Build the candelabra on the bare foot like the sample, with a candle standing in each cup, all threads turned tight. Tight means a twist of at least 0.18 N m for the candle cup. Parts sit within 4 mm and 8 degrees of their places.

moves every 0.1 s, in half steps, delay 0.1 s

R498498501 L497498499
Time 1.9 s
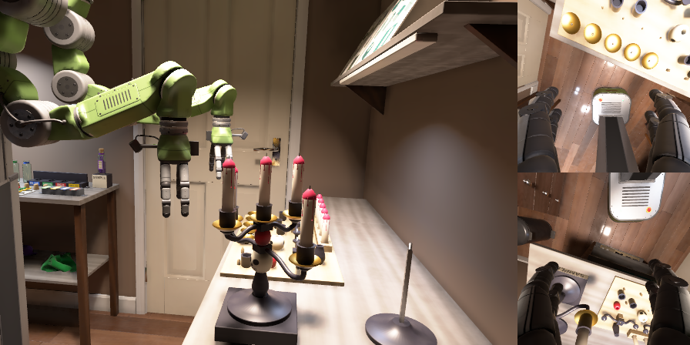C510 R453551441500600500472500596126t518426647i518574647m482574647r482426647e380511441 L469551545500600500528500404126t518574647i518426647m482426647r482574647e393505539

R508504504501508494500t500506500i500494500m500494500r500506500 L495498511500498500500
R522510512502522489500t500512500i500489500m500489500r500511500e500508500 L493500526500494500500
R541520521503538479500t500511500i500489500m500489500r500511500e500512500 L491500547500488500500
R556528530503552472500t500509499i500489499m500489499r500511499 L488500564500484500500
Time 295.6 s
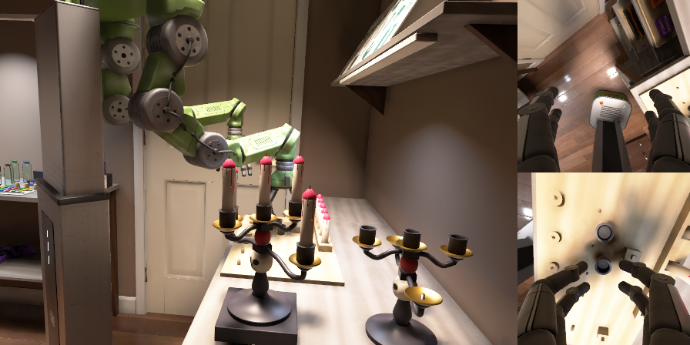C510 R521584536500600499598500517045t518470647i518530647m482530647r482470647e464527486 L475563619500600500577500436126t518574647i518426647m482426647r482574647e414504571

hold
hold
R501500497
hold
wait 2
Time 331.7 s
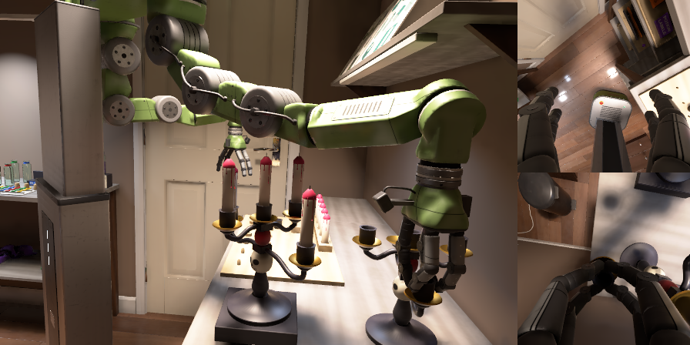C510 R564561376500600500502500600000t519494645i518508645m482509645r482491646e504500425 L476563619500600500577500436126t518574647i518426647m482426647r482574647e414502571

R496494501500624500500
R496494501502624499500
R497496499502624499500
R496494501500622500500
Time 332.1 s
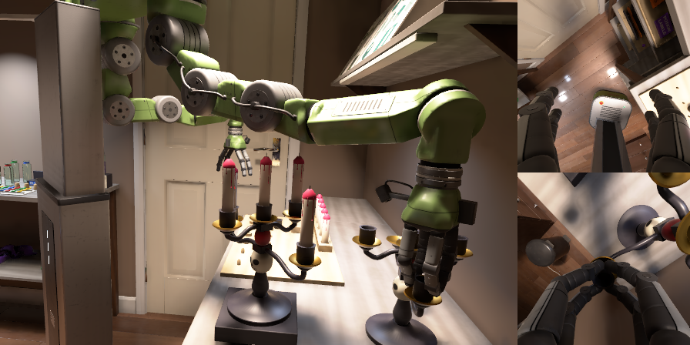C510 R564561376500600500577500564000t520494645i518508645m482508645r482491646e504497425 L476563619500600500577500436126t518574647i518426647m482426647r482574647e414502571

R496494501500622500500
R496494501500622500500
R496494501499624498500
R496494501499624498500
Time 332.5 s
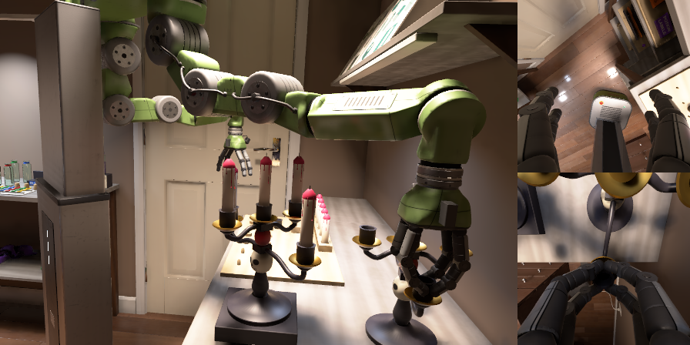C510 R564561375500600500598500482000t520494645i518508645m482508645r482491646e504494425 L476563619500600500577500436126t518574647i518426647m482426647r482574647e414502571

R496494501501624497500
R497494502502622499500
R497494502502622499500
R497496502500622500500
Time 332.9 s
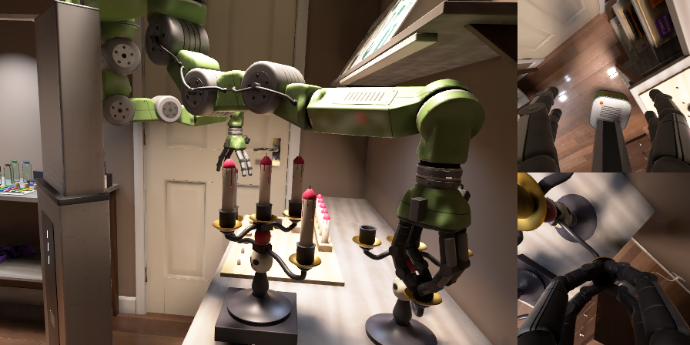C510 R564561375500600500551500414000t520494645i518508645m482508645r482491646e504489424 L476563619500600500577500436126t518574647i518426647m482426647r482574647e414502571

R497496502500624500500
R497496502500624500500
R497496502499624498500
R498496501499620498500
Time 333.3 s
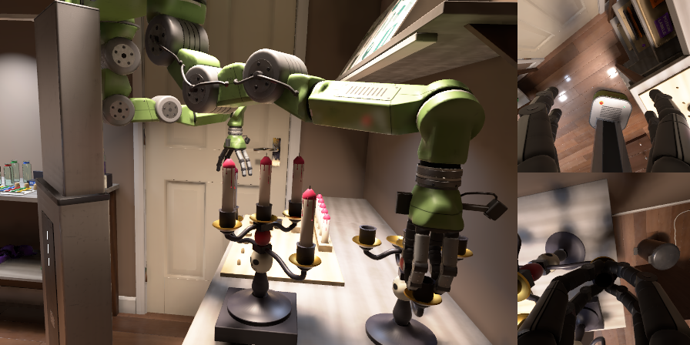C510 R564561375500600500466500406000t520494645i518508645m482508645r482492646e505484424 L475563619500600500577500436126t518574647i518426647m482426647r482574647e414502571

R498496501502610499500
R498496501502596499500
R497496499500576500500
R496496501500558500500
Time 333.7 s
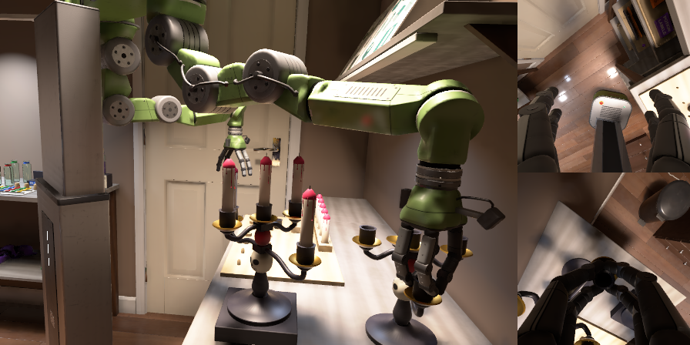C510 R564561375500600500412500452000t520494645i518507645m482509645r482493645e505484424 L475563619500600500577500436126t518574647i518426647m482426647r482574647e414502571

R496494501500542500500
R498494501500532500500
R498494501499522498500
R498494501499514498500
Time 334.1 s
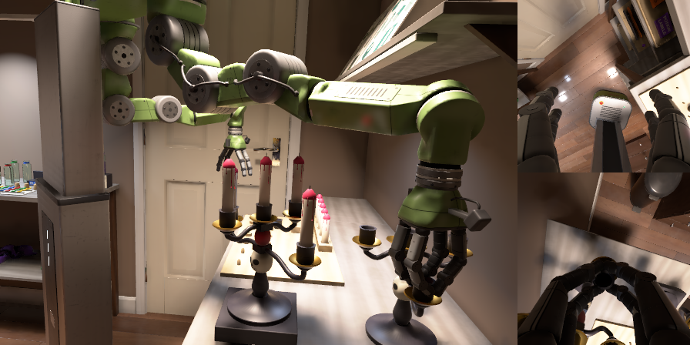C510 R564561376500600500402500478000t520494645i518506645m482509645r482494645e505484424 L476563619500600500577500436126t518574647i518426647m482426647r482574647e414502571

hold
R497494499500504500500
hold
hold
hold
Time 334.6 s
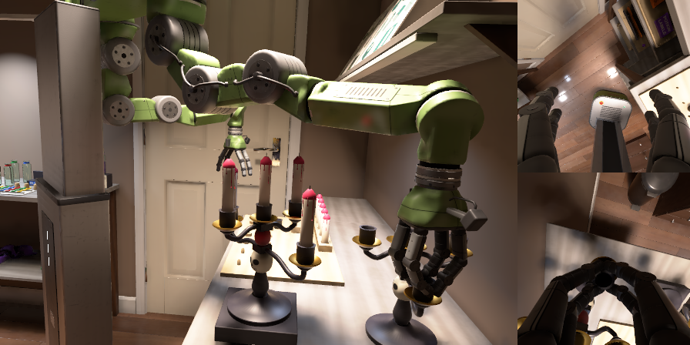C510 R564561376500600500402500482000t520494645i518506645m482509645r482495645e505484424 L475563619500600500577500436126t518574647i518426647m482426647r482574647e414502571

Rt499505498i500493497m500491496r500507497
Rt499497500i500502500m500499499r500498500
Rt499489501i500511501m500509500r500488501
Rt499486501i500514502m500512501r500485502
Rt499487501i500515502m500512501r500484502
Rt499494501i500510501m500507501
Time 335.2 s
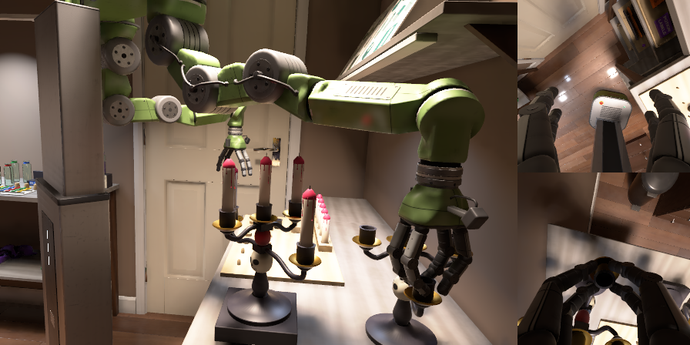C510 R564561375500600500402500482014t519484646i518514646m482515646r482486646e505484424 L475563619500600500577500436126t518574647i518426647m482426647r482574647e414502571

Rt500499500i500504500m500502500r500497500
Ri500500499
Ri500498500m500499500
Rr500501500
R497498502
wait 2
R493482507500488500500t500499500i500501500m500501500r500499500e494512506
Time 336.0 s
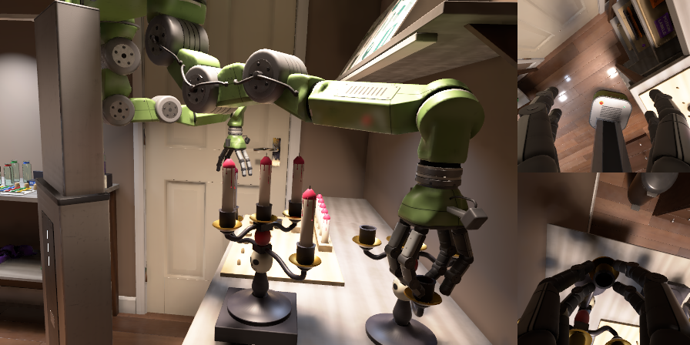C510 R564561375500600500402500482026t519479646i518521647m482521646r482479647e505484424 L475563619500600500577500436126t518574647i518426647m482426647r482574647e414502571

R490466517500472500500e487524516
R484460530500444500500
R474464544500420500500t500497500i500503500m500503500r500498500
R451470552500406500500t500498500
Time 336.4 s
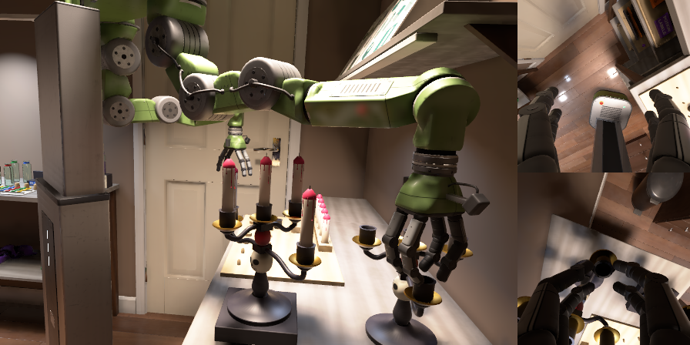C510 R562556378500600500407500463027t519478646i518522647m482522646r482478647e502488427 L476563619500600500577500436126t518574647i518426647m482426647r482574647e414503571

R427474556501404502500t500497500i500503500m500503500r500498500
R412470559501414502500t500497500i500503500m500503500r500497500
R413464564501432502500i500503500r500497500
R436454570501458502500m500502500
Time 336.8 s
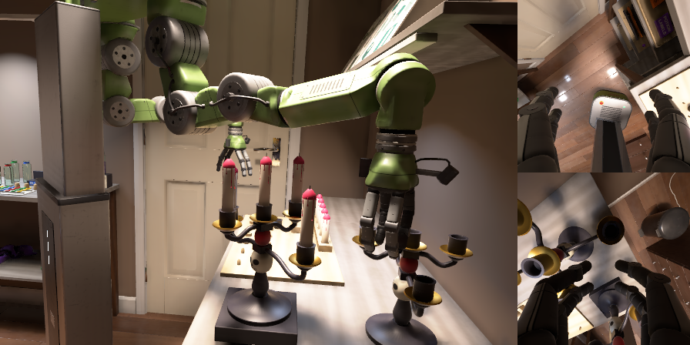C510 R550550390501600499447500415034t519475646i518525647m482525647r482476647e489494438 L475563619500600500577500436126t518574647i518426647m482426647r482574647e415503571

R464450575t500499500r500498500
R485470589502494503500m500501500
R493500608504496502500t500499500i500501500m500501500
R497528620504494502500
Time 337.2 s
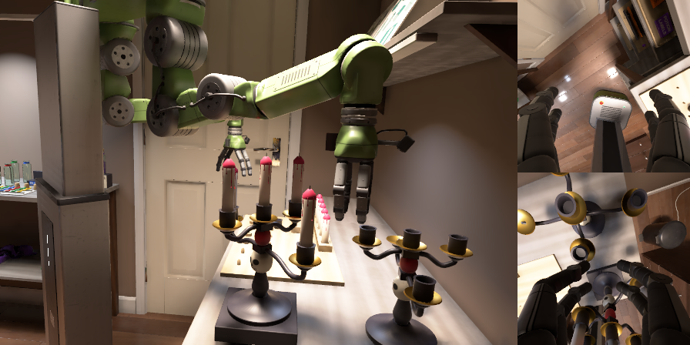C510 R541542402501600499464499407038t519473646i518527647m482527647r482473647e479494449 L475563619500600500577500436126t518574647i518426647m482426647r482574647e415503571

R494542624503494501500t500499500m500501500r500499500
R493552623501492502500
R493558623501492502500t500499500i500501500m500501500r500499500
R494562620503490501500
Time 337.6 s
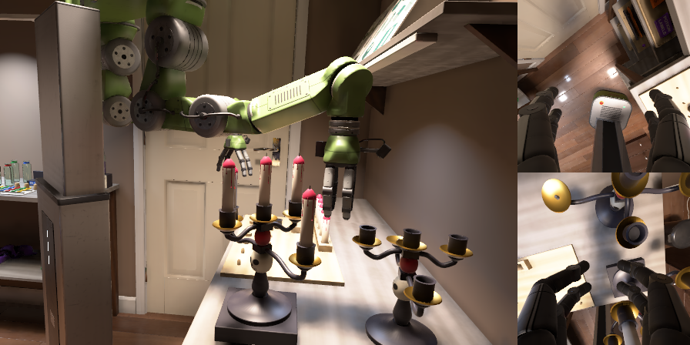C510 R541549429501600499469499405039t519472647i518527647m482528647r482472647e472505460 L476563619500600500577500436126t518574647i518426647m482426647r482574647e415503571

R496564619503490501500t500499500i500501500m500501500r500499500
R496564616503490501500
R494564617503490501500i500501500m500501500r500499500
R492562617502488499500
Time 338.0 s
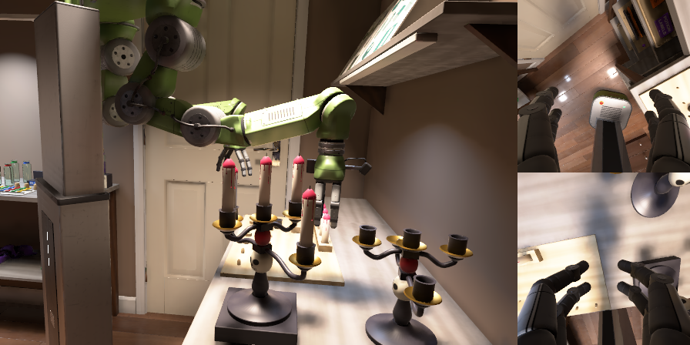C510 R540562454500600499476499403041t519471647i518528647m482528647r482471647e465511468 L475563619500600500577500436126t518574647i518426647m482426647r482574647e415503571

R490558618502486499500t500499500i500501500m500501500r500499500
R487554620502484499500
R485548621502482499500i500501500m500501500r500499500
R480544624503480501500
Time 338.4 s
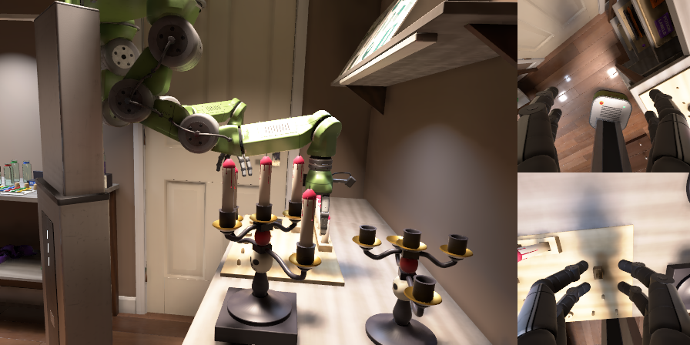C510 R539574478500600499486499401043t519470647i518529647m482529647r482471647e462515473 L475563619500600500577500436126t518574647i518426647m482426647r482574647e415503571

R478538625503478501500t500499500i500501500m500501500r500499500
R477532627502476499500
R472526627502476499500
R468520628502474499500
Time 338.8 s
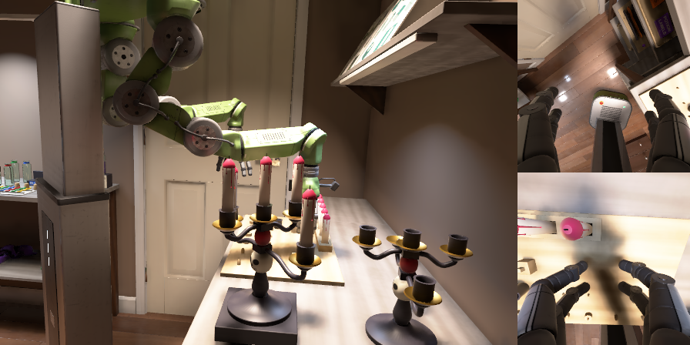C510 R535582503500600499501499400044t519470647i518530647m482530647r482470647e462517477 L475563619500600500577500436126t518574647i518426647m482426647r482574647e415503571

R462514627503470501500i500501500m500501500
R460504626503468501500
R459498622503468501500
R462494608503470501500
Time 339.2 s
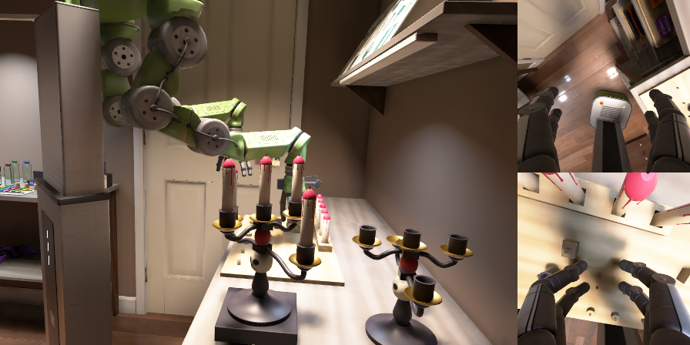C510 R529586526500600499518499402045t519469647i518530647m482530647r482470647e465518484 L475563619500600500577500436126t518574647i518426647m482426647r482574647e414503571

R465490588503472501500
R473488567503478501500
R479490548502484499500
R488494525
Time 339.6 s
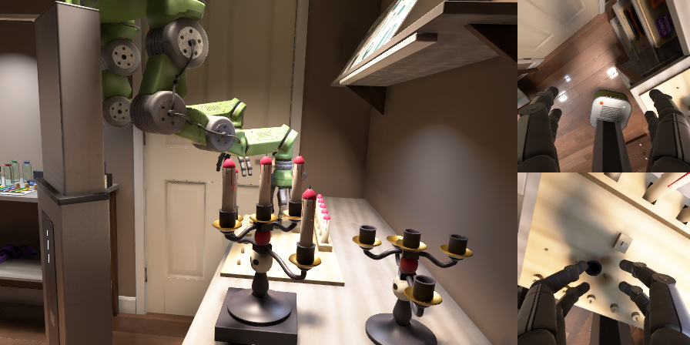C510 R521585549500600500540499408045t519469647i518531647m482531647r482470647e467516493 L475563619500600500577500436126t518574647i518426647m482426647r482574647e414503571

Re504542507
R499498498501500502500
hold
hold
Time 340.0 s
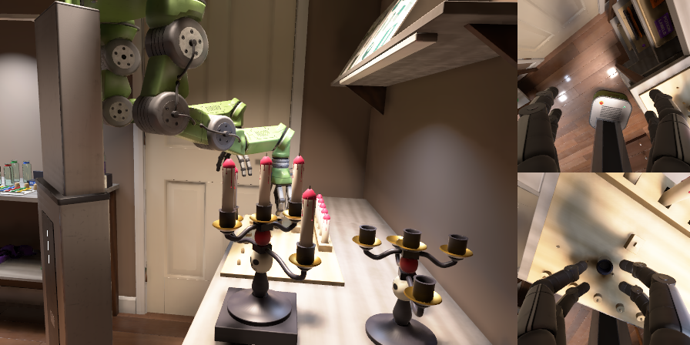C510 R519584552500600500543500410045t519469647i518531647m482531647r482470647e468516494 L475563619500600500577500436126t518574647i518426647m482426647r482574647e414503571

hold
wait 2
R501500497
hold
hold
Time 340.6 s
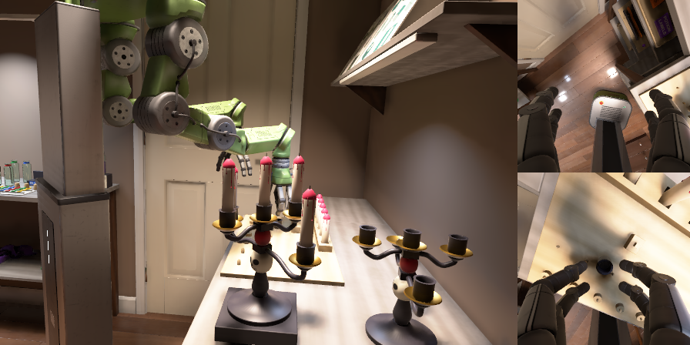C510 R519584552500600500543500410045t519469647i518531647m482531647r482470647e468516494 L475563619500600500577500436126t518574647i518426647m482426647r482574647e414503571

hold
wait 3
R499520496t500505500i500494500m500495500r500505500e502496503 Le501490502
R499540496t500508500i500492500m500492500r500508500
R499548496t500512500i500487500m500488500r500512500
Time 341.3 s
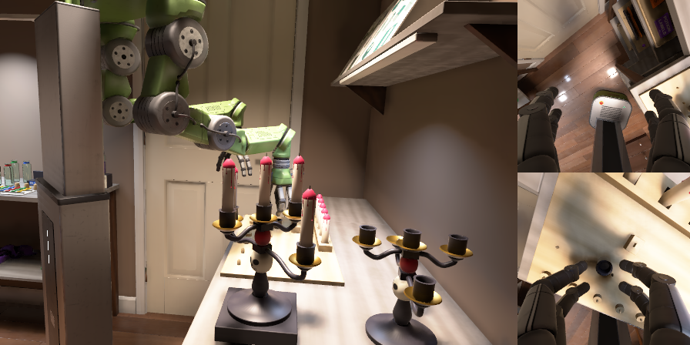C510 R520584552500600500543500410045t519469647i518531647m482531647r482470647e468516494 L475563619500600500577500436126t518574647i518426647m482426647r482574647e414502571

R499542498t500512500i500487500m500488500r500512500
R500524500t500512500i500487500m500488500r500513500
Rt500502500i500496499m500496499r500504499
Rt500505498i500492497m500492497r500508497
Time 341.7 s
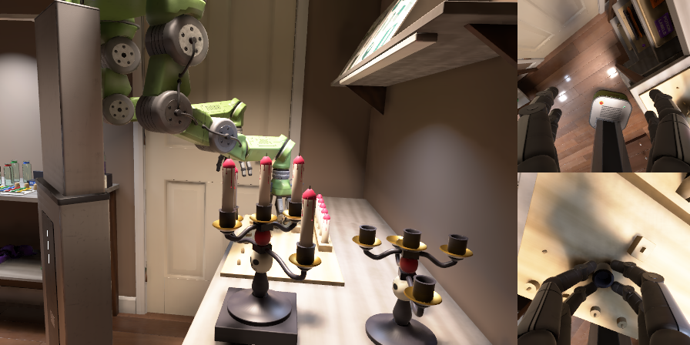C510 R520594551500600500543500410015t519485647i518516647m482517647r482484647e469518495 L475563619500600500577500436126t518574647i518426647m482426647r482574647e414501571

Rt500503500i500497500m500496500r500503500
Rt500504499i500495499m500496499r500504499
Rt500503499i500496499m500497499r500504499
Rt500503499i500494498m500496498r500506498
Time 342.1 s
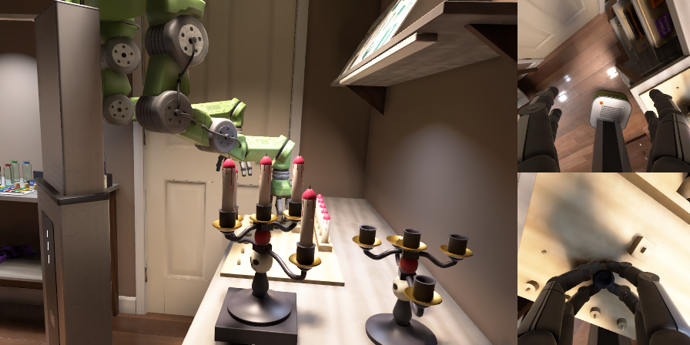C510 R520594551500600500543500410007t519489646i518511646m482512646r482488646e468518495 L475563619500600500577500436126t518574647i518426647m482426647r482574647e414501571

Rt500503499m500496499
hold
hold
Ri500495498m500496499r500505498
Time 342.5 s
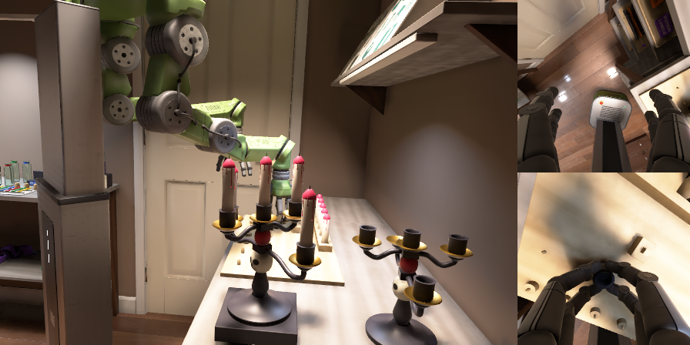C510 R520594551500600500543500410004t519490646i518509646m482510645r482490646e468518495 L475563619500600500577500436126t518574647i518426647m482426647r482574647e414501571

Rt500503499
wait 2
R499476498500496500500
R499450498500490500500
R499424498500480500500
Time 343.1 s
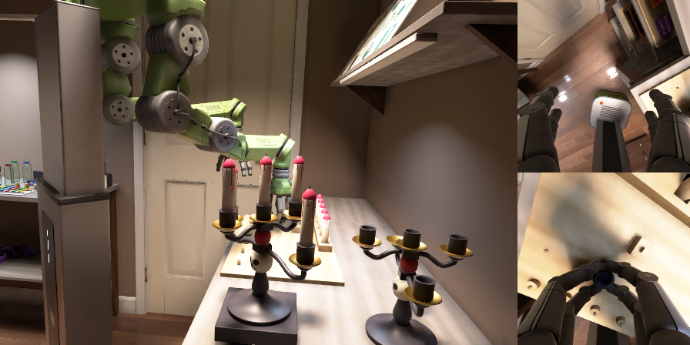C510 R520591551500600500545500411003t519490646i518509646m482510646r482490646e468517495 L475563619500600500577500436126t518574647i518426647m482426647r482574647e414501571

R500414493500472500500
R511414473500456500500
R527424451500442500500
R543440425498430501500
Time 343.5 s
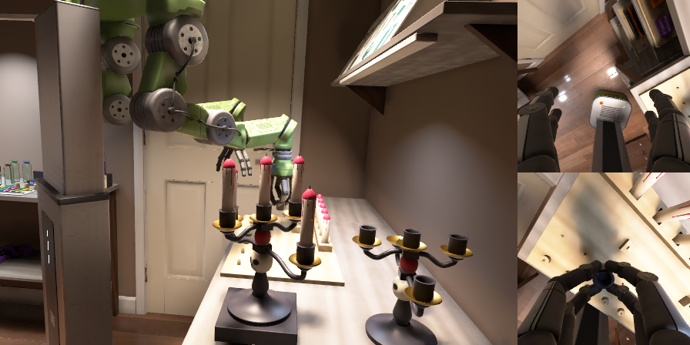C510 R521577550501600501561500421003t519490646i518509646m482510646r482490646e467512493 L475563619500600500577500436126t518574647i518426647m482426647r482574647e414501571

R556454407498422501500
R561466397497418499500
R563474393499418498500
R560480392497420499500
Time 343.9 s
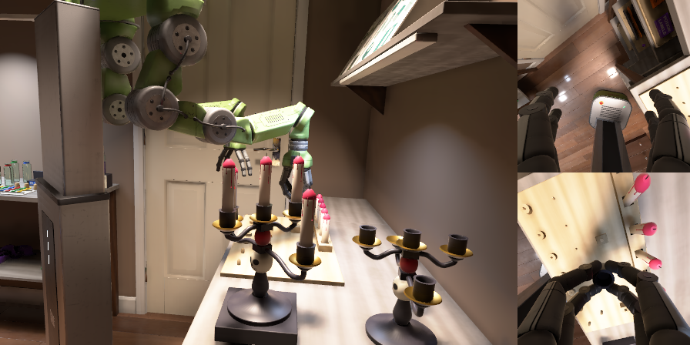C510 R533566530500600501595500469003t519490646i518509646m482510646r482490646e469511487 L475563619500600500577500436126t518574647i518426647m482426647r482574647e414501571

R560482392497420499500
R560482392497420499500
R557482392500420500500
R556482390499420498500
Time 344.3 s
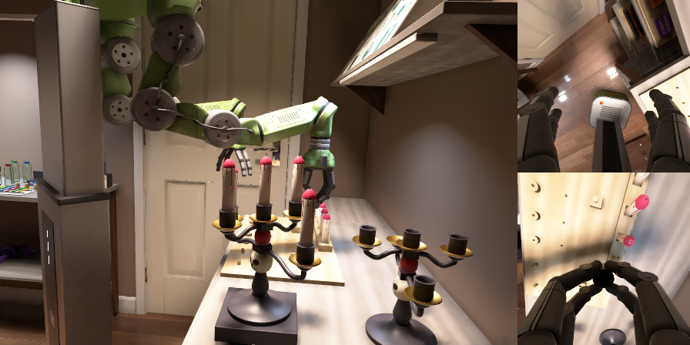C510 R545562508500600500597500524002t519491646i518509646m482510645r482490646e473512482 L475563619500600500577500436126t518574647i518426647m482426647r482574647e414501571

R556482390499420498500
R556482390497420499500
R554482391497420499500
R553482392499420498500
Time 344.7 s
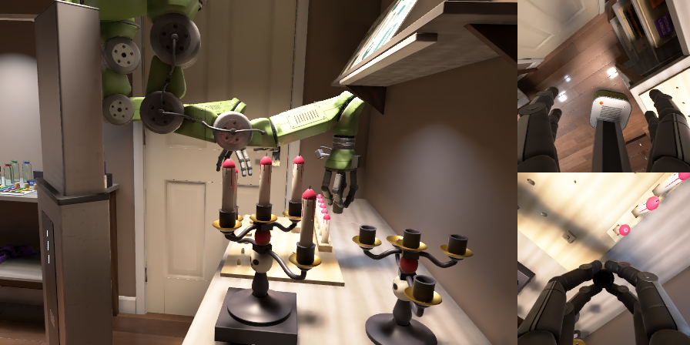C510 R557559485499600501569500572002t519491645i518509646m482509645r482490646e481513476 L475563619500600500577500436126t518574647i518426647m482426647r482574647e414501571

R552480390499420498500
R552480390499420498500
R550480392498420497500
R548482395498424497500
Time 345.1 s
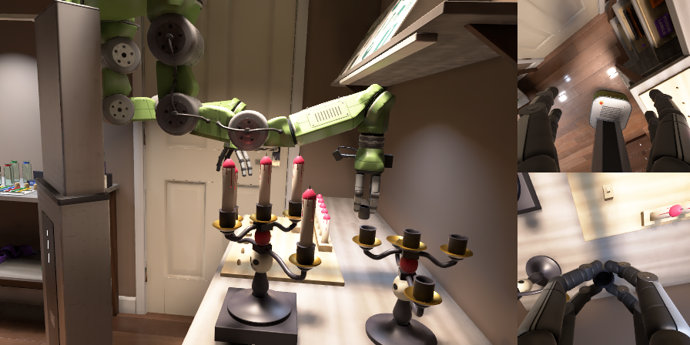C510 R568556463499600501520499598002t519491645i518509646m482509645r482490646e492512469 L475563619500600500577500436126t518574647i518426647m482426647r482574647e414501571

R545482402499428498500
R538482414499438498500
R531484431499448498500
R521490449496462498500
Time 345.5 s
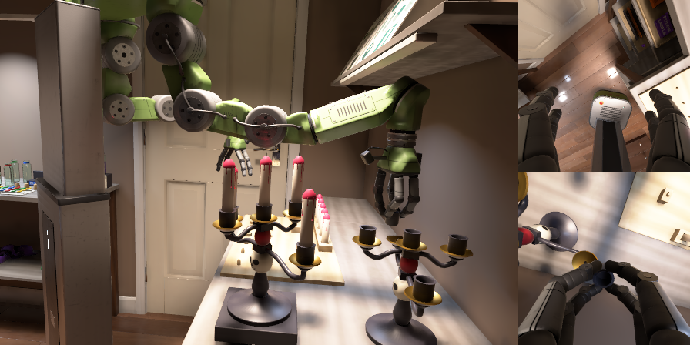C510 R578553443499600501473499596002t519491645i518509646m482509645r482490646e503508460 L476563619500600500577500436126t518574647i518426647m482426647r482574647e414501571

R515492468498474497500
R504494485499486498500
hold
hold
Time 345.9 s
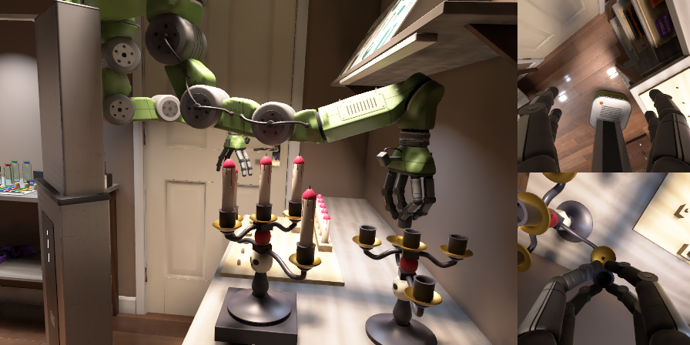C510 R581552437500600500457499590002t519491645i518509646m482509645r482490646e507506456 L475563619500600500577500436126t518574647i518426647m482426647r482574647e414501571

R498498501
hold
hold
hold
hold
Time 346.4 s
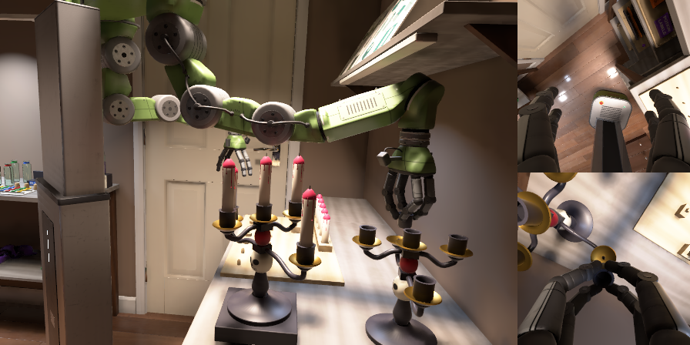C510 R581552437500600500457500590002t519491645i518509646m482509645r482490646e508506456 L476563619500600500577500436126t518574647i518426647m482426647r482574647e414501571

R494496502
hold
R495496503
hold
hold
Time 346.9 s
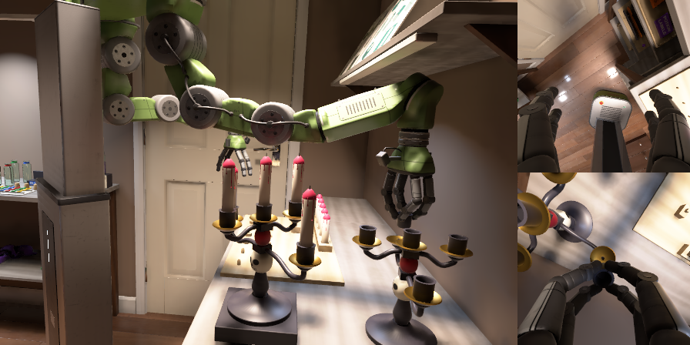C510 R580552438500600500457500590002t519491645i518509646m482509645r482490646e507507456 L475563619500600500577500436126t518574647i518426647m482426647r482574647e414501571

hold
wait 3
R491508497 Le503490501
R484520491
R484526491
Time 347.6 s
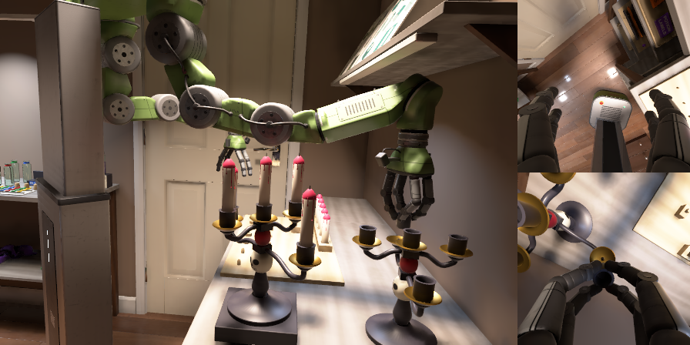C510 R580553437500600500457500590002t519491645i518509646m482509645r482490646e507507456 L475563619500600500577500436126t518574647i518426647m482426647r482574647e414501571

R488522493
R493514497
R496510498
R497510499
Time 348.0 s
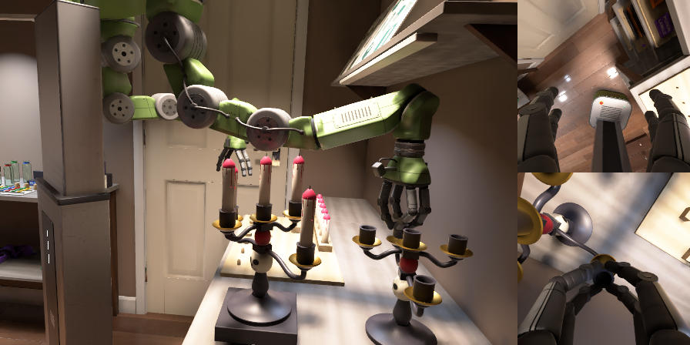C510 R578558436500600500457500590002t519491645i518509646m482509645r482490646e505510456 L475563619500600500577500436126t518574647i518426647m482426647r482574647e414500571

R498510501
R497506502
hold
hold
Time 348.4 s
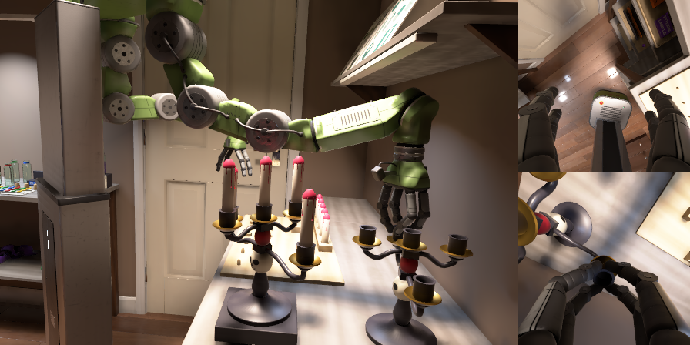C510 R578559436500600500457500590002t519491645i518509646m482510646r482491645e505511456 L475563619500600500577500436126t518574647i518426647m482426647r482574647e414500571

R497500499500548500500
R497500499500596500500
R498500501499622498500
R498500501499624498500
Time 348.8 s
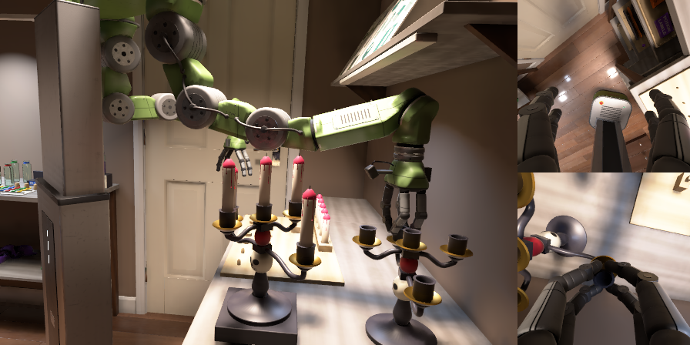C510 R578560436500600500498500600002t519491645i518509646m482510646r482491645e505510456 L475563619500600500577500436126t518574647i518426647m482426647r482574647e414500571

R500500500500624500500
R499500498502624499500
R499498498502624499500
R499500498500624500500e500488500
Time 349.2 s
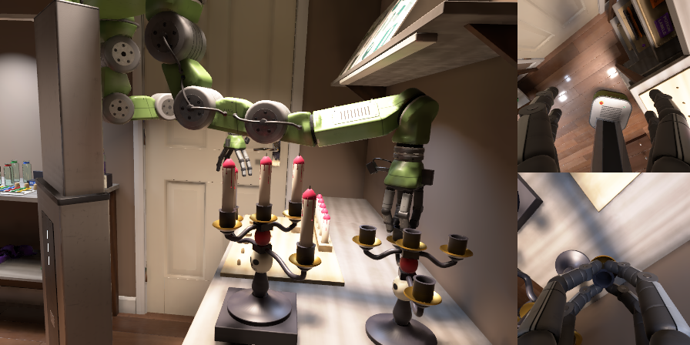C510 R578560436500600499568500573002t519491646i518509645m482509645r482491645e504506456 L475563619500600500577500436126t518574647i518426647m482426647r482574647e414500571

R499500498500624500500
R499500498499624498500
R499498498499624498500
R499498498499624498500
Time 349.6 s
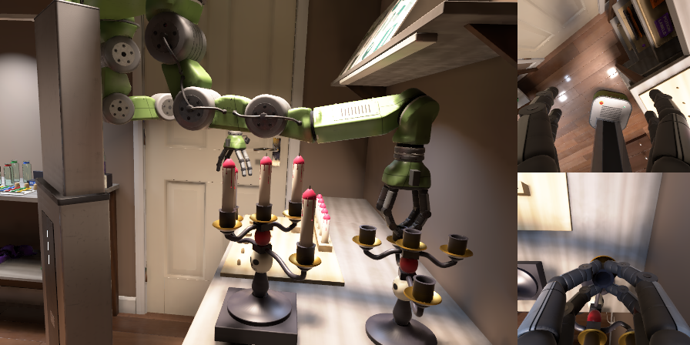C510 R578560436500600499599500484002t519490646i518508645m482509645r482490645e504503456 L475563619500600500577500436126t518574647i518426647m482426647r482574647e414500571

R499500498501624497500
R497500499501624497500e500486500
R497500499502624499500
R497500499500624500500e502494499
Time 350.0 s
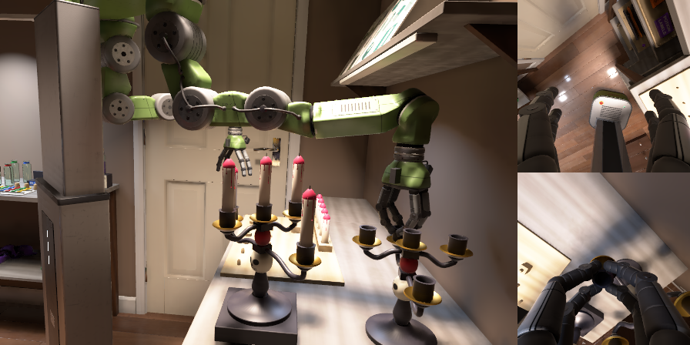C510 R578560436500600499551499414002t519490646i518508645m482509645r482490645e504499456 L475562619500600500577500436126t518574647i518426647m482426647r482574647e414500571

R497500499500624500500
R497500499499624498500i500498499r500504499
R497500499499624498500t500501500i500499500m500499500r500501500
R497500499499616498500t500499500i500501500m500501500r500499500
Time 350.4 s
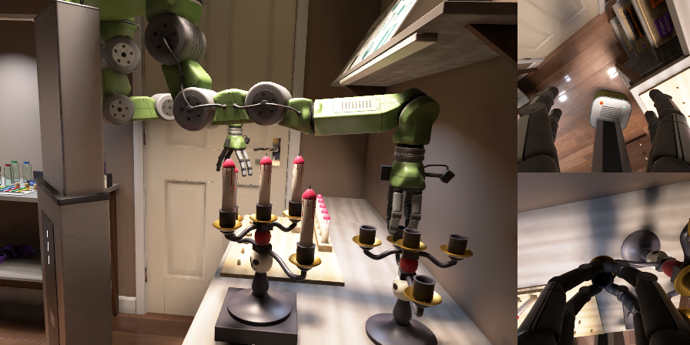C510 R578560436500600499467499405002t519490646i518508645m482509645r482490645e504496456 L475563619500600500577500436126t518574647i518426647m482426647r482574647e414500571

R499500498500576500500t500498500i500501500r500498500
Rt500497500i500502500m500502500r500498500e500522500
R499498498500506500500t500497500i500503500m500503500r500497500
Rt500494500i500508500m500507500r500494500
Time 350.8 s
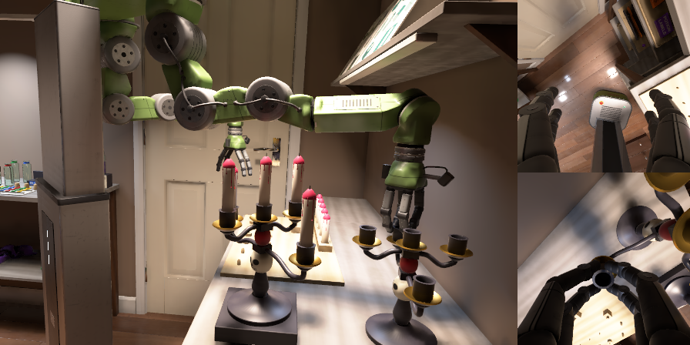C510 R578560436499600499430499429005t519488646i518509645m482511646r482488646e504493456 L475563619500600500577500436126t518574647i518426647m482426647r482574647e414500571

Ri500510501m500508501r500492501e497516499
R497498499t499496501i500508501m500508501r500492501
Rt499498501i500504501m500503501
Rr500499500
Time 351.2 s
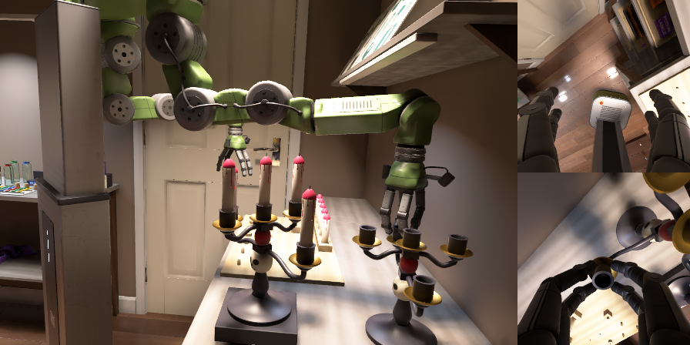C510 R578560436499600499429499429020t519482646i518519646m482519646r482480646e504495456 L476563619500600500577500436126t518574647i518426647m482426647r482574647e414500571

R497496502501490497500t500499500r500501500
R497498502502450499500
R497498499500404500500
R497498499498378501500
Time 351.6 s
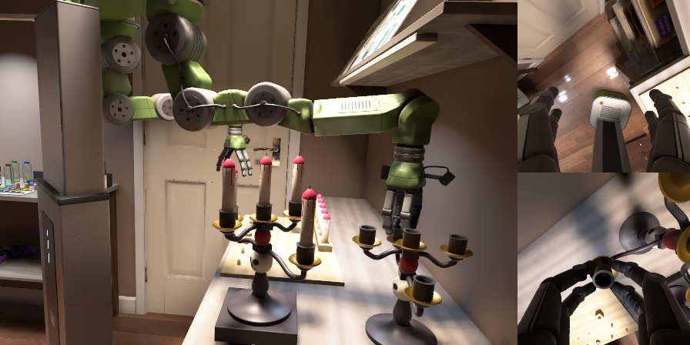C510 R578560436500600500440500420022t519481647i518519647m482519647r482480646e503496456 L475563619500600500577500436126t518574647i518426647m482426647r482574647e414500571

R497498499499374498500
R496498501500372500500
R496498501500374500500
R496498501500372500500
